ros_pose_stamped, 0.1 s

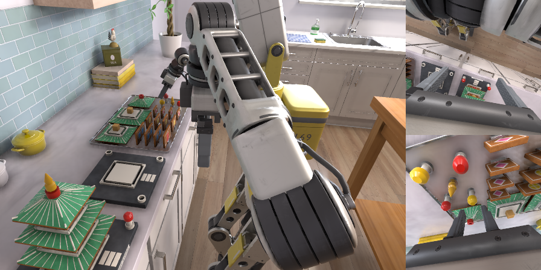R 397 -455 998, 47 -6 -88, 13 99 0, 36. L 200 259 1233, 0 0 -100, 0 100 0, 110. Base. Camera 206 669 1516, -1 -84 -55, -100 -2 4
right_pose: {position: {x: 0.3969, y: -0.4548, z: 0.9983}, orientation: {x: 0.062, y: 0.968, z: -0.016, w: 0.242}}
right_gripper: {position: 0.0359}
left_pose: {position: {x: 0.1996, y: 0.2592, z: 1.2327}, orientation: {x: -0.001, y: 1.000, z: -0.001, w: 0.001}}
left_gripper: {position: 0.1100}
base: {forward: 0.0000, left: 0.0000, turn_left: 0.000}

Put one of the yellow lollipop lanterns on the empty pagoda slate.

right_pose: {position: {x: 0.3967, y: -0.4541, z: 0.9962}, orientation: {x: 0.062, y: 0.968, z: -0.016, w: 0.242}}
left_pose: {position: {x: 0.1997, y: 0.2591, z: 1.2327}, orientation: {x: -0.001, y: 1.000, z: -0.001, w: 0.001}}
base: {forward: -0.0002, left: -0.0001, turn_left: 0.000}
